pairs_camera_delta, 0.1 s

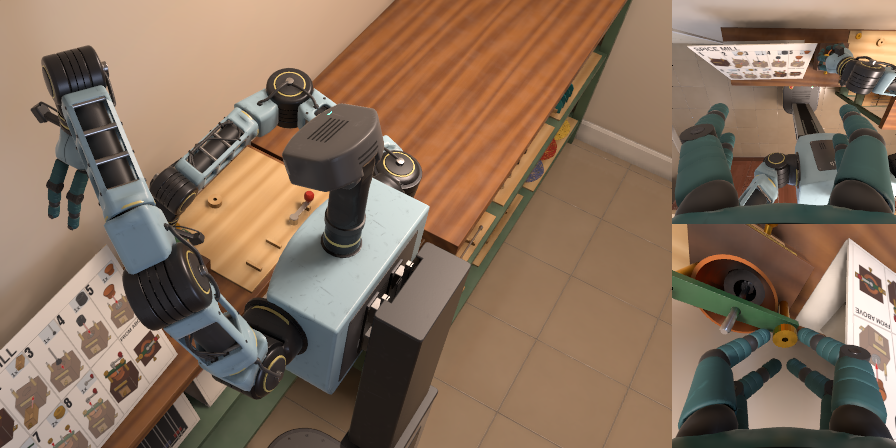R -386 70 1745, -41 59 70, -7 74 -67, 27, tips 18 -21 130, 19 22 130, -19 10 127, -19 -11 127. L -365 -53 1308, -9 65 76, 51 -62 59, 112, tips 19 66 131, 19 -66 131, -19 -66 131, -19 66 131. Base. Camera 1572, 9 -65 -76

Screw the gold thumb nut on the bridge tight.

R: position x=+1 y=+7 z=-6 rotation rx=+3.7 ry=-22.2 rz=-25.5 grip=+1 thumb thumb_x=+0 thumb_y=+0 thumb_z=+1 index index_x=+0 index_y=+1 index_z=+0 middle middle_x=+0 middle_y=+8 middle_z=+2 ring ring_x=+0 ring_y=-8 ring_z=+2 | L: position x=+0 y=+0 z=+0 rotation rx=-0.1 ry=+0.0 rz=+0.0 | base forward=+0 left=+0 turn_left=+0.0
